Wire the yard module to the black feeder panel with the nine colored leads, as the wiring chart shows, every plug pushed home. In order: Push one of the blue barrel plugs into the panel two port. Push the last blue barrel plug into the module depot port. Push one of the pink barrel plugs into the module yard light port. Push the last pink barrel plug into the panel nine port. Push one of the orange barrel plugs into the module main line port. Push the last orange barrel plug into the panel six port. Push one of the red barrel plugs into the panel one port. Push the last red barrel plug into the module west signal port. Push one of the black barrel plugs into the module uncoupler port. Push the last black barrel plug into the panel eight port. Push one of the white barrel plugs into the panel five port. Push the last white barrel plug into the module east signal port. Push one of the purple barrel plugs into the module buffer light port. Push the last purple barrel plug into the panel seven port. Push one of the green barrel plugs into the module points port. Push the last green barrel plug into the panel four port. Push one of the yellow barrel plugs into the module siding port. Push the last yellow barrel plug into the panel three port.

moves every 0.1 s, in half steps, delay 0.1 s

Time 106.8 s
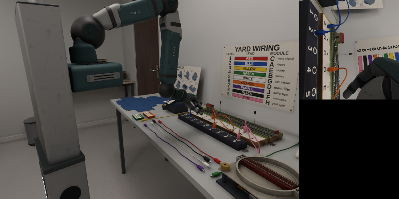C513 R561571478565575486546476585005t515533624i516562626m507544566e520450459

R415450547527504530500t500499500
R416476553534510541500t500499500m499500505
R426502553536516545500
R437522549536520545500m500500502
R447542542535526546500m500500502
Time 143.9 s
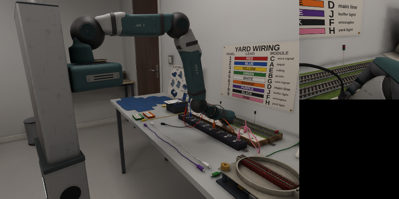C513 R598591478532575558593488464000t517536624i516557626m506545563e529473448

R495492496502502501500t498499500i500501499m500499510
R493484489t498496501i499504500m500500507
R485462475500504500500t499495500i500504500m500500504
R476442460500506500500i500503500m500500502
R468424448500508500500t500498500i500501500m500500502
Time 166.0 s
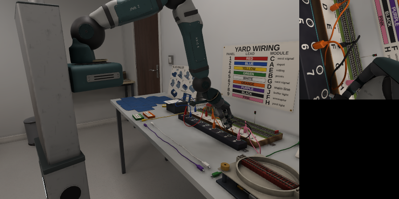C513 R586581447533587463570504571001t515536624i516558625m507545562e526448439

R495512509478474461500
R501520511478474461500
R502524510479480465500
R504520508483484470500
R503512505490492481500
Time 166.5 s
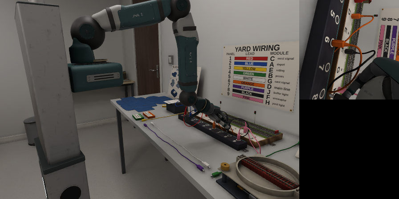C513 R586583449567563460552499585001t515536624i516558625m507545562e529460442

hold
hold
R500500500500500500500
hold
R504504498
R509508495501502498500
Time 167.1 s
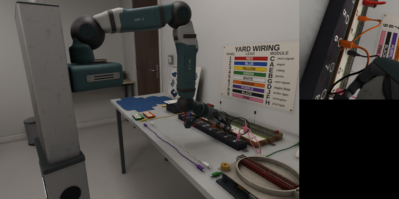C513 R587584450573555460549498587001t515536624i516558625m507545562e530464443

R509510495
R505510497503502500500
R501510498
R500510500
R500508500502502504500
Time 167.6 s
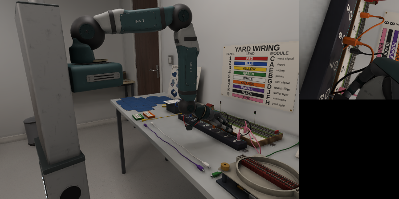C513 R589587449573555460550497587001t515536624i516558625m507545562e530467442

R499506502505504509500
R499502502510506516500
R499498502514510521500
R500498500517514527500
R499498502517516527500
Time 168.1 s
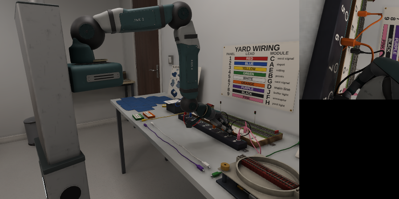C513 R588588449565565461554496584001t514536624i516558625m507545562e530464442

R499500502512510517500
hold
hold
R500502500504502498500
R499504502509506495500t502514495i502486495m500500501
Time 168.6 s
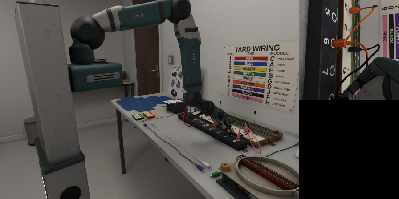C513 R588588450554575462561497579001t514536624i516558625m507545562e529460441

R497506500511506493500t503515495i503485495
R497506500508504494500
R500504500505502497500
hold
hold
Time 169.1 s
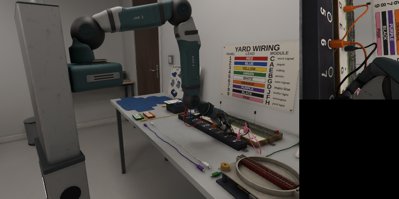C513 R588588450555576465564488576000t513537624i517559626m507545563e529462441

R497504500500500500500
hold
hold
R497506497508504494500
R495506496513508487500t504518493i502479491
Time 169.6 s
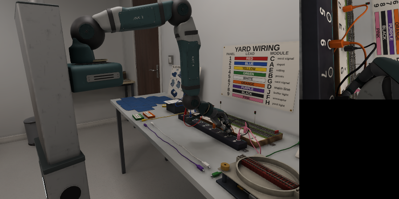C513 R588588450556576465564488576000t513538624i517559626m507545563e529462441

R494506498510506490500t504519493i502478491
hold
Ri504478491
hold
R500504500500500500500
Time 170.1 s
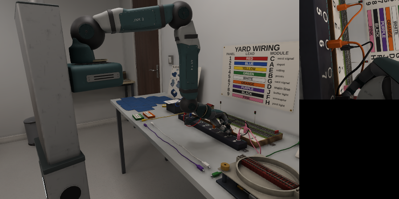C513 R587589449559574468566479572000t512538623i517559626m507545563e530465441

R500506500503502497500
R498510499508504494500
R496512499508504494500
R497514500
R498514499503502497500
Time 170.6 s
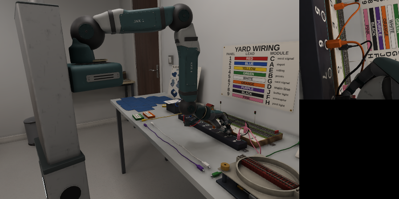C513 R587589449561574470566473570000t511539623i517559626m507545563e531468441

R498514499504502495500
R497514497
R498512499
hold
hold
